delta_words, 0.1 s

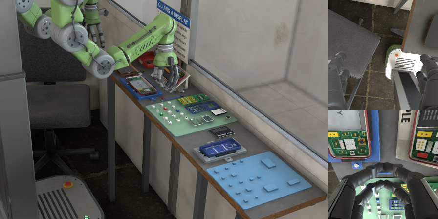R 53 914 1798, 8 99 -13, 88 0 48, 0, tips 19 -6 146, 18 7 146, -18 6 146, -18 -5 146. L -297 883 2175, 0 100 0, 57 0 -82, 126, tips 18 74 147, 18 -74 147, -18 -74 147, -18 74 147. Base. Camera 961, 2 49 87, 100 -5 0

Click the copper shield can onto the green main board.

R left 37 up 3 away 15 tipaway 0t500515492i500477487m500480489r500521488 L right 0 B500500500
